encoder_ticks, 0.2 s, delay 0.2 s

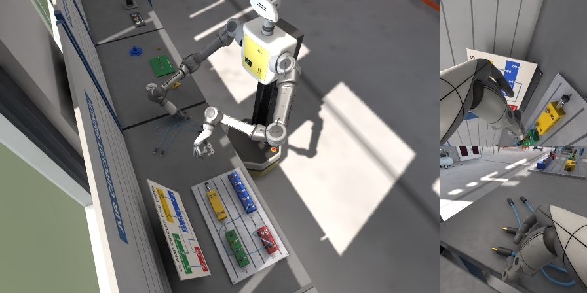R joints 40 29 -26 68 90 -102 -48, 568 -203 16, -54 2 -84, 3 100 0, 15, tips 16 29 122, 18 72 123, 7 47 80, -11 43 71. L joints 56 51 -65 109 17 -96 39, 700 300 227, 12 69 -71, -98 18 0, 14, tips 16 -29 122, 18 -73 124, 6 -47 80, -11 -43 71. Torso joints 794. Base. Camera 1053 905 1406, -32 -44 -84, -81 59 0
2504,2375,1747,2819,3066,887,1503,15,16,29,122,18,72,123,7,47,80,-11,43,71,2685,2627,1313,3292,2238,951,2494,14,16,-29,122,18,-73,124,6,-47,80,-11,-43,71,794,0,0,2048

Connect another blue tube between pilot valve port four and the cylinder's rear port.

2481,2376,1745,2834,3061,896,1499,15,16,28,122,18,72,123,7,47,80,-11,43,71,2685,2626,1312,3291,2238,951,2494,14,16,-29,122,17,-72,123,6,-47,80,-11,-43,71,794,0,0,2048
